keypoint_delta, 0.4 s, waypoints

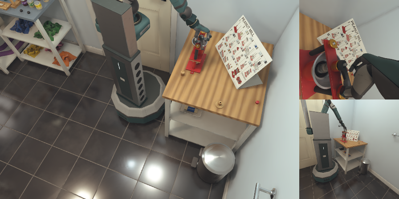R 282 1115 1077, 4 92 -40, 100 -1 8, 16, tips 17 25 107, 18 68 108, 6 43 68. Base. Camera 2125, -5 86 51, 100 6 0

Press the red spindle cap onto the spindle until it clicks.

R500479500504500500495500499t500501499i500501500m500501505 B500500500
